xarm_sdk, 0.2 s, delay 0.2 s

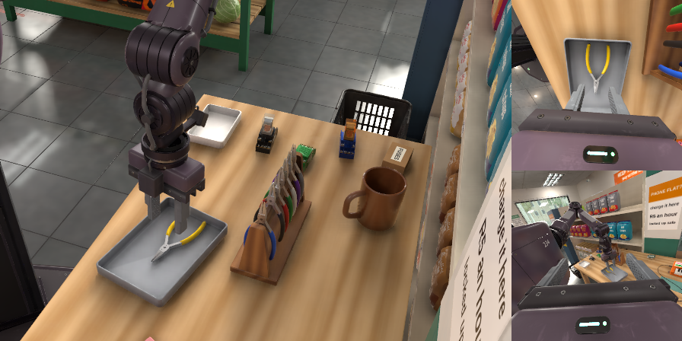R 314 -111 401, -4 100 -7, 99 3 -15, 110. L 341 303 73, 4 -5 -100, 87 50 1, 44. Camera 964 111 729, -66 37 -65, 45 89 5
right.set_servo_cartesian([313.5, -110.9, 400.6, -114.7, -80.2, 26.6])
right.set_gripper_position(850)
left.set_servo_cartesian([341.5, 302.8, 73.0, 179.6, 3.7, 120.0])
left.set_gripper_position(344)

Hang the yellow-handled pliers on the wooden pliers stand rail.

right.set_servo_cartesian([313.3, -110.8, 400.5, -114.6, -80.3, 26.5])
left.set_servo_cartesian([340.6, 300.6, 61.3, 180.2, 4.5, 120.9])
